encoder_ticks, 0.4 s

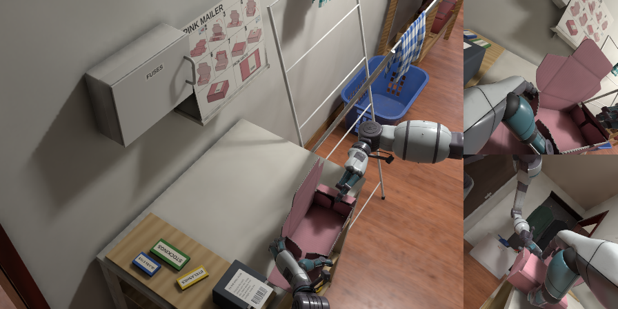R joints 29 44 -31 85 131 -73 -106, 549 -187 851, 6 71 -70, -14 70 70, 53, tips 21 8 153, 21 108 155, 9 54 93. L joints 25 47 -52 107 24 -8 90, 551 40 818, 6 -90 -42, -100 -8 2, 119, tips 21 29 141, 29 -129 151, 6 -134 150. Torso joints 543. Base. Camera 249 825 2094, 41 -55 -73, -80 -60 0
2377,2551,1700,3016,3542,1212,844,53,21,8,153,21,108,155,9,54,93,2332,2581,1456,3263,2321,1959,3071,119,21,29,141,29,-129,151,6,-134,150,543,0,0,2048

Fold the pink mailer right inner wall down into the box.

2376,2552,1699,3015,3542,1212,844,53,22,8,154,21,108,154,9,54,93,2329,2581,1457,3264,2321,1958,3072,119,21,29,141,29,-130,152,6,-135,151,543,0,0,2048
